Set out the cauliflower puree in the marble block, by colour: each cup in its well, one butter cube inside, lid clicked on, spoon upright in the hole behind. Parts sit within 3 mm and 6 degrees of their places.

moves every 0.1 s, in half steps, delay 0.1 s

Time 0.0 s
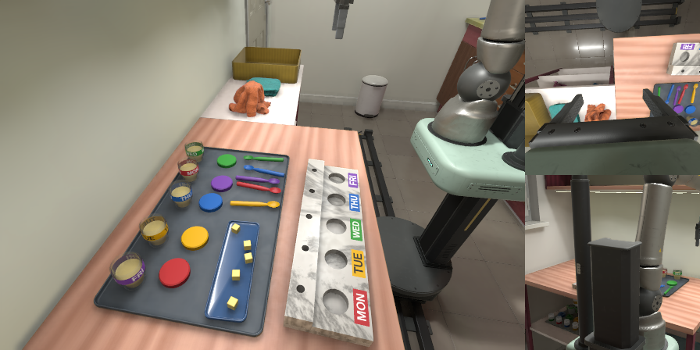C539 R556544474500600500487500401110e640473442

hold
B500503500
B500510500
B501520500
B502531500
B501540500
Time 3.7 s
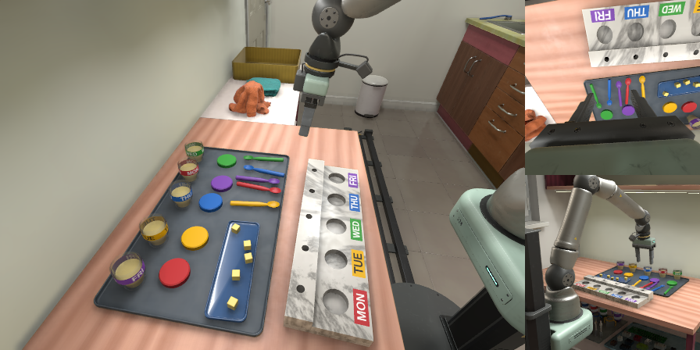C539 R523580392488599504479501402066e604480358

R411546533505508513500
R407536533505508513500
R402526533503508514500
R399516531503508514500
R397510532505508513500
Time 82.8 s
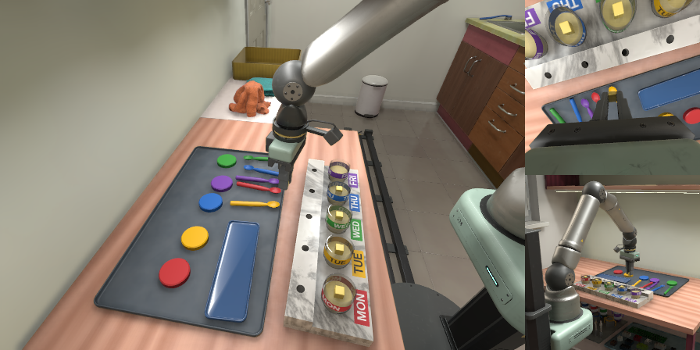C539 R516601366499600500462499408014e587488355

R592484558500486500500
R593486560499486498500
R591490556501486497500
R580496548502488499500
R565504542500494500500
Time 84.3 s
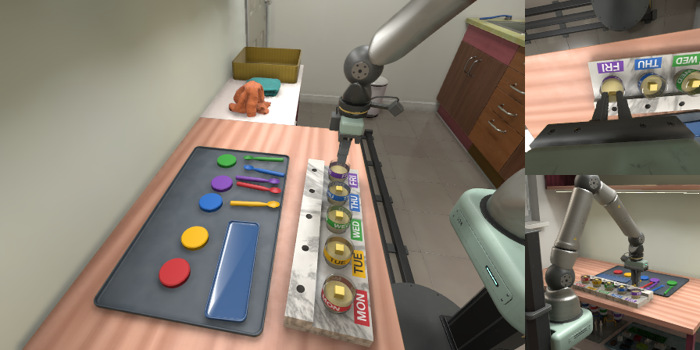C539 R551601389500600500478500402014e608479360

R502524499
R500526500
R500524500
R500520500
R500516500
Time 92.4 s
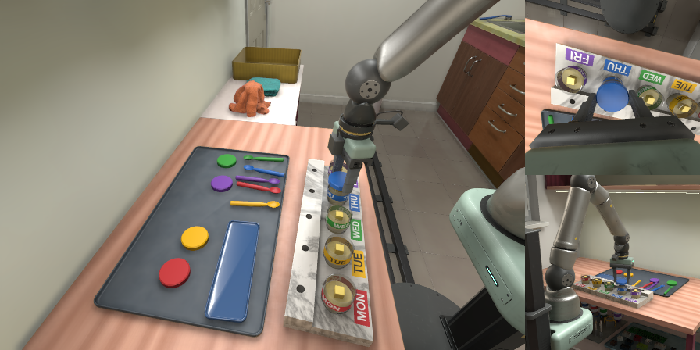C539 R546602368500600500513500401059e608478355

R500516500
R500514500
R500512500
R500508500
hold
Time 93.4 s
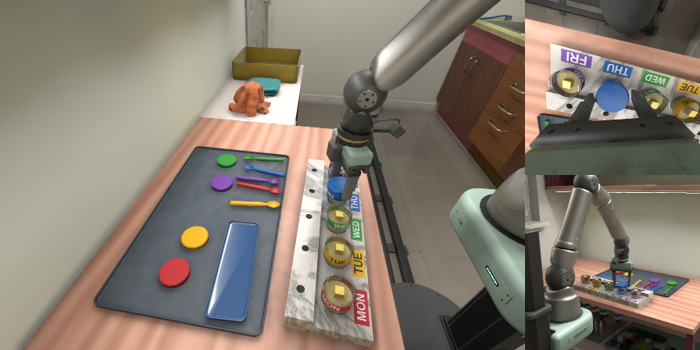C539 R546606368500600500512500401067e605479356

R500492500
R499480498
R499476498
R498480501
R498488501
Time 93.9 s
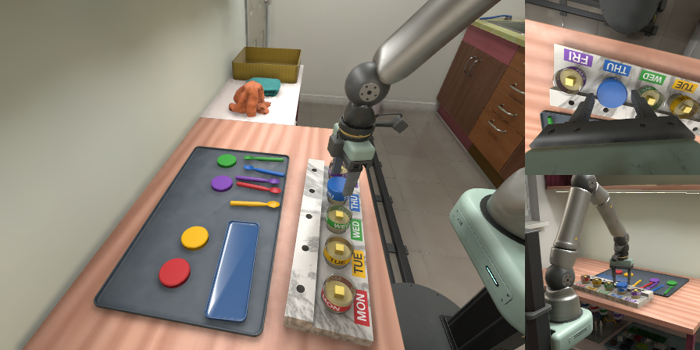C539 R546602368499600500513500401067e607478355

R500494500
hold
hold
R500502500500500500463
hold
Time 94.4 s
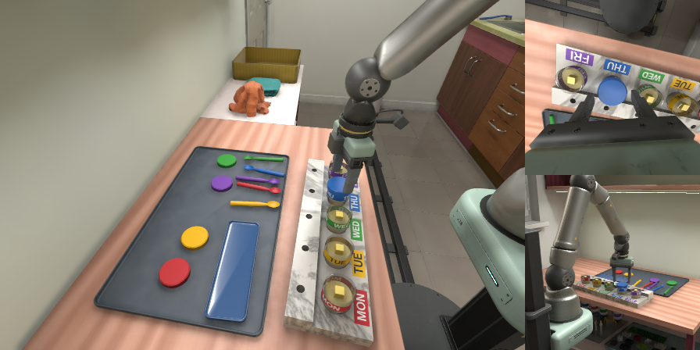C539 R546601368500600500512500401067e609478355

R500500500
hold
R500504500
R500514500
R500520500
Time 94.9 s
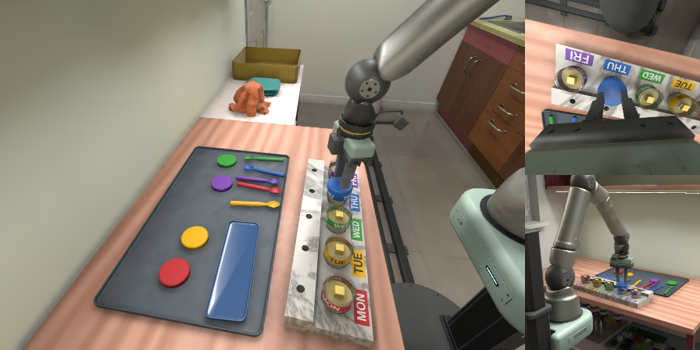C539 R546602368499600500512500401030e608478355

R500520500
R500518500
R500522500
R500526500
R500528500
R500530500
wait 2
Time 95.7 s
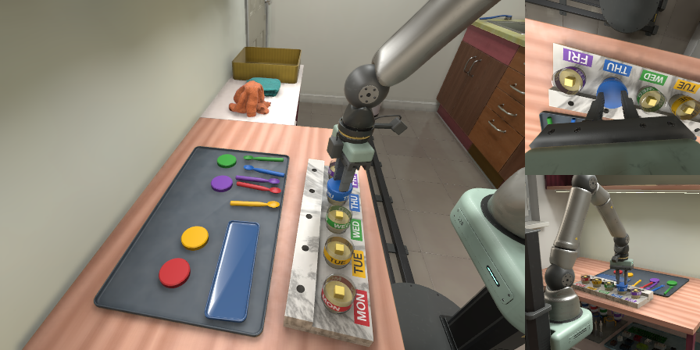C539 R546604368499600500512500401030e606479356

R500510500
R500490500
R496468500
R486452503
R461462512
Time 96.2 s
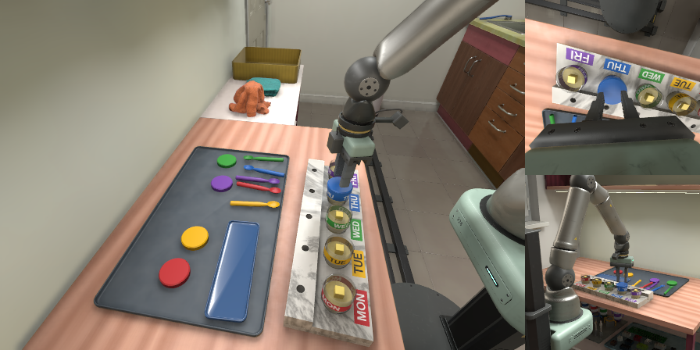C539 R545598368500600500512500401030e610477355

R435476518500500500540
R413494523501500497540
R403506526500500500537
R397514527
R398516529
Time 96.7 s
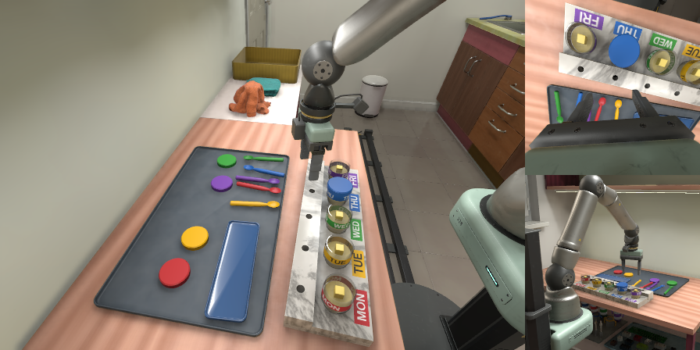C539 R522596374500600500512500401072e594485360

R398520529
R399520528
R399520526
R399522526
R399526528
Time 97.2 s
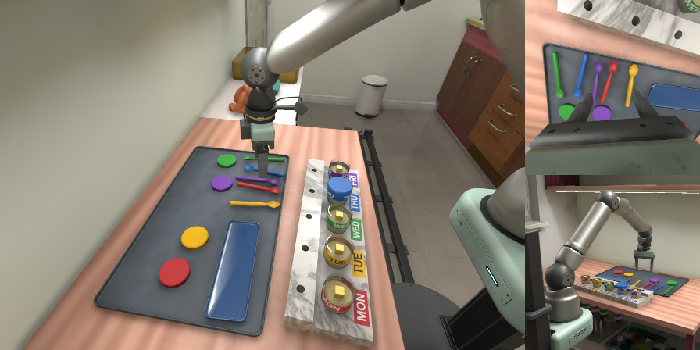C539 R493602382500600500513500401072e573503366

R401530527
R413538523
R431544518
R458544511
R482538505
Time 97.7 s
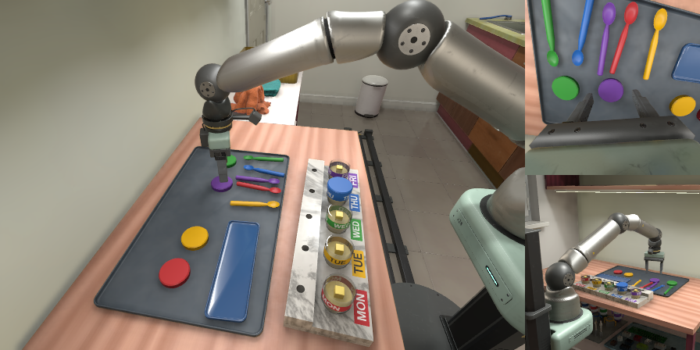C539 R473611388500600500512499401072e558524369

R495520503
hold
hold
hold
R500512500
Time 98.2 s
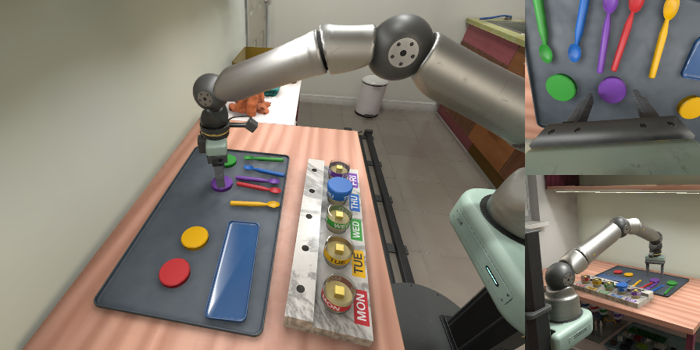C539 R472615388500600500512500401072e556529369

R500526500
R500530500
R500526500
R500518500
R498510501
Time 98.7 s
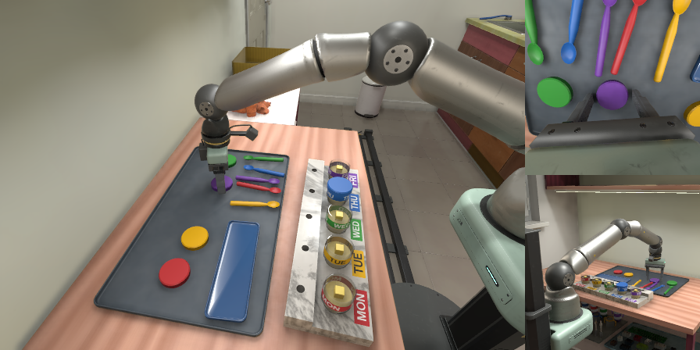C539 R472621388500600500512500401072e555532369

hold
hold
R502500499500498500483
hold
hold
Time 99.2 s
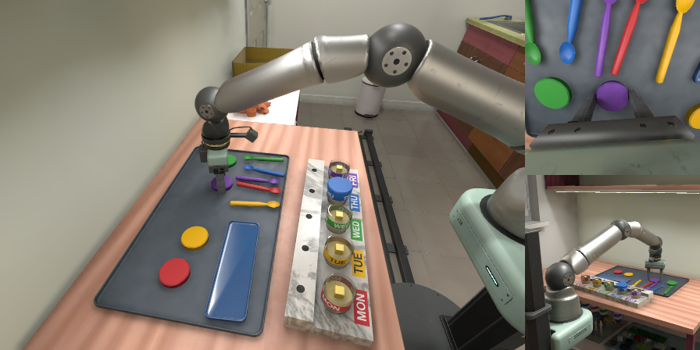C539 R472622388500600500513500401058e555532370

hold
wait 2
R501482502
R505464502
R527448499500502500500
R549444499
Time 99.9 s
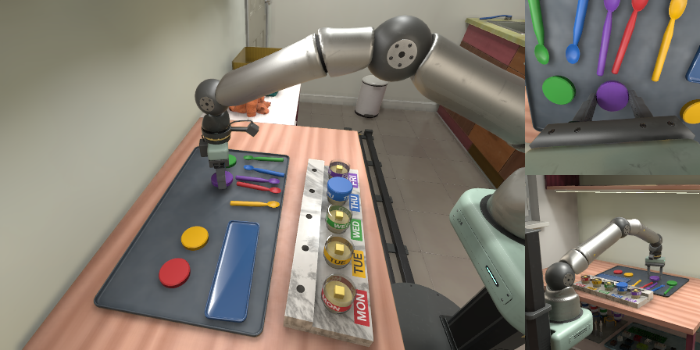C539 R473617388500600500513500401059e556530369

R571444501500504500500
R586454500499506498500
R595462500499508498500
R598470501499508498500
R599476500501508497500
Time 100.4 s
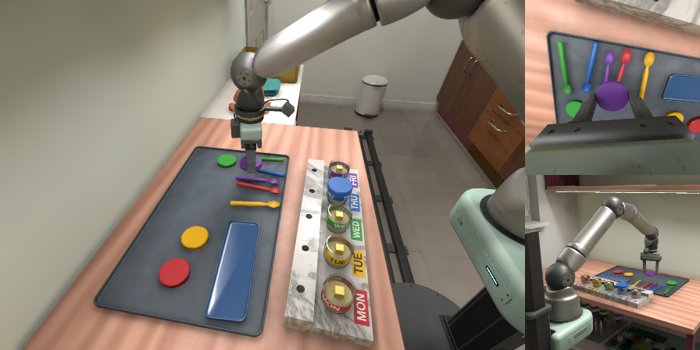C539 R495604388499600500508500400059e571506369

R600478501501506497500
R600480501500506500500
R600480501500508500500
R599480500499508498500
R599482500499506498500
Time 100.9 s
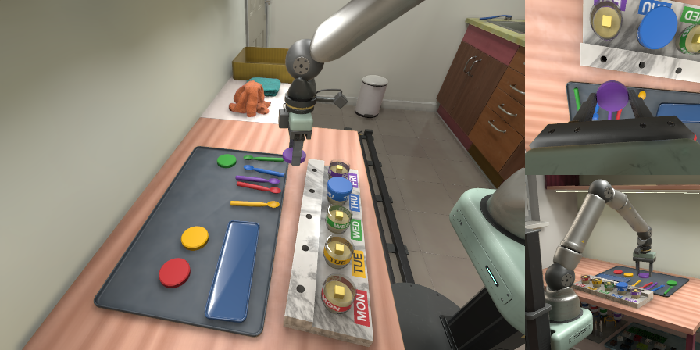C539 R523598388499600500501500400059e591488365

R600488501499506498500
R598494501500506500500
R580508501500504500500
R562520501499502498500
R534528500
